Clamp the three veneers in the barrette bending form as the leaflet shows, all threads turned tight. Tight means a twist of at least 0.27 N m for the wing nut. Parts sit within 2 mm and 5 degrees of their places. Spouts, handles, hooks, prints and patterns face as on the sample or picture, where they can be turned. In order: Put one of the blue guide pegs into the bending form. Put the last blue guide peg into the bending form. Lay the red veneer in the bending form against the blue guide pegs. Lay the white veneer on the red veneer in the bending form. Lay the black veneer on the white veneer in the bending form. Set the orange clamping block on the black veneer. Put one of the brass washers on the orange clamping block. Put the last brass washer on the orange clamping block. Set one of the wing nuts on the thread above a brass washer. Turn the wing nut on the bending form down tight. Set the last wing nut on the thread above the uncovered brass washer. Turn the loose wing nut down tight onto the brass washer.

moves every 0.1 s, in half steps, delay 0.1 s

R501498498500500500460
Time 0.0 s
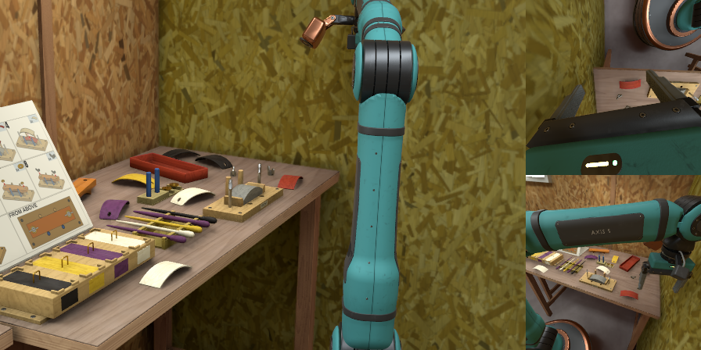C516 R565587761500600500485500401108

R495500495500500502460
R485504489500502502460
R464510480501504504460
R442518471502506508462
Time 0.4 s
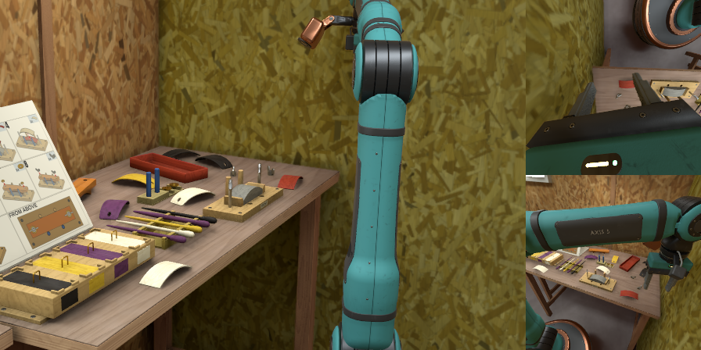C516 R562588760499600500483500401045

R418524460503508512500
R401532454503510514500
R391534448503510514500
R387536447504510516500
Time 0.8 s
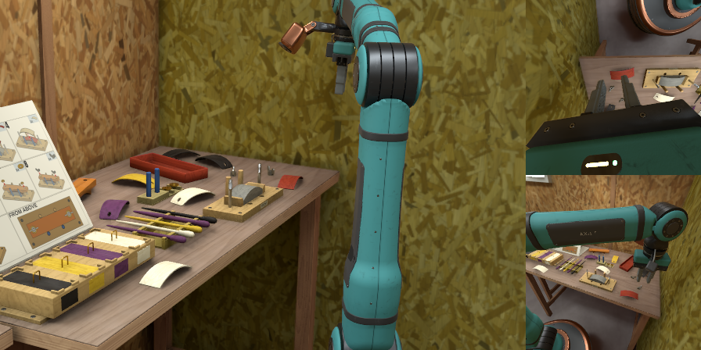C516 R544594752492600502478500403028

R387536447504512516500
R387536447504512516500
R387536447504512516500
R387536447506510515500
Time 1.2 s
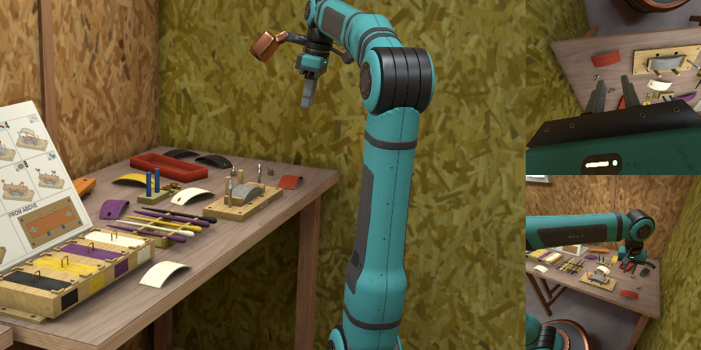C516 R520602741483598506469500405028

R387536447506510515500
R387536447506510517500
R387536449506512517500
R387536449506512517500
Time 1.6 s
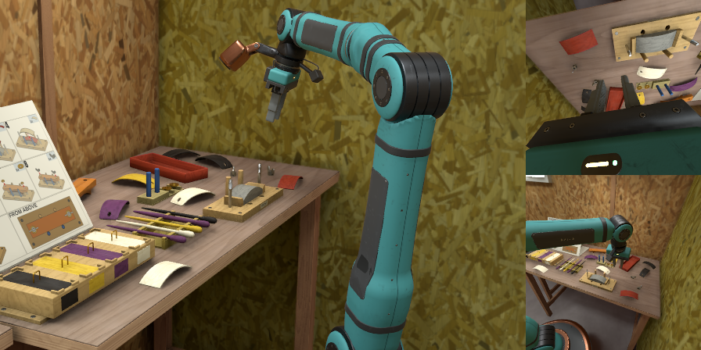C516 R501609733475596510464500407028

R387536449506512515500
R387536449506510515500
R385534449506510515500
R387534449508510515500
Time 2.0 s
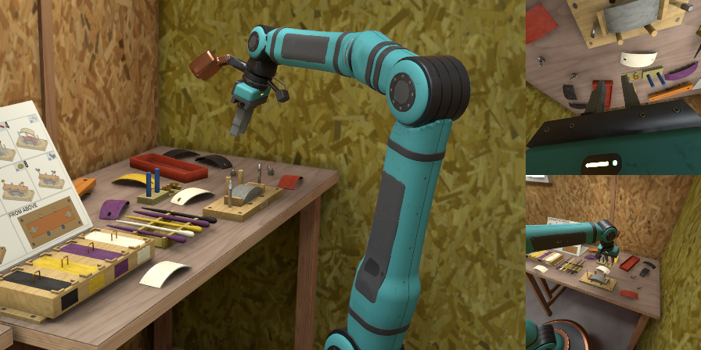C516 R480616723468593516457500410028

R387536449508512515500
R387536449508512515500
R385536449508512517500
R386536451508510517500
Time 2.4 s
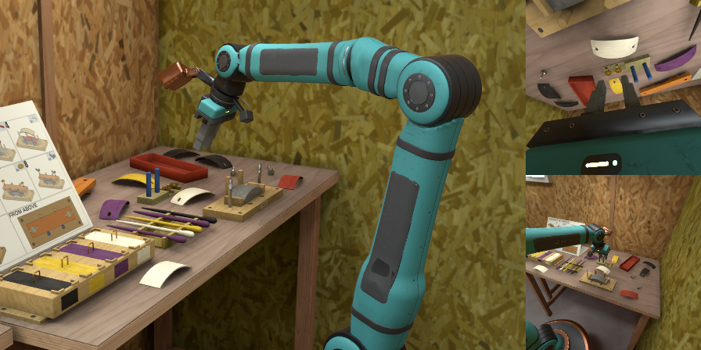C516 R459623714462590523450501414028

R394536453508510515500
R408534458505508511500
R429528468504506509500
R452518479
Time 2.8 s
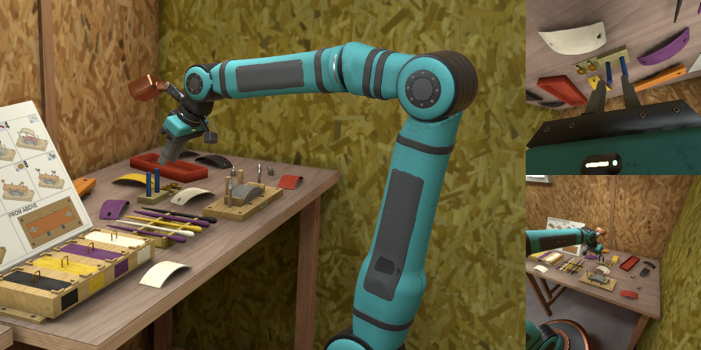C516 R440631706457585529445500417028

R472508488
R490502494500500502500
R497498497
hold
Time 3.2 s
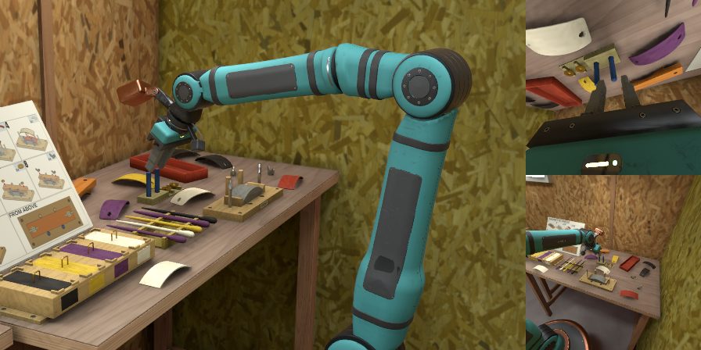C516 R437631704456585529444500417028

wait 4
R504496499
hold
hold
hold
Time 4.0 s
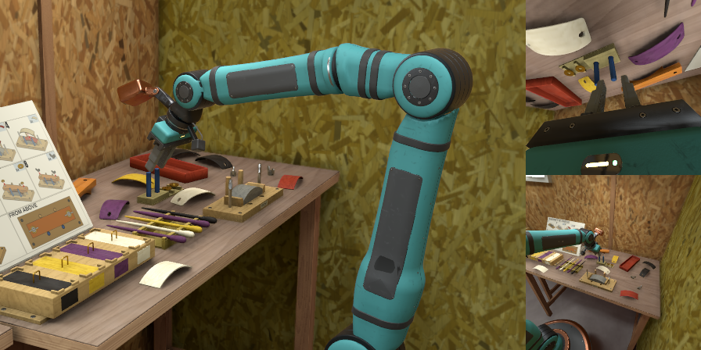C516 R437631704456585529444500417028

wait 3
R497506503
R491518506
R482534512502502501500
R479540515
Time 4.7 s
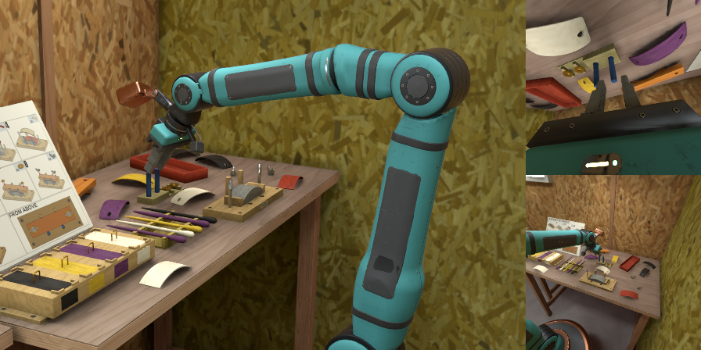C516 R435635706456584530444500417028

R482534512
R488524509500500500500
hold
R499504502
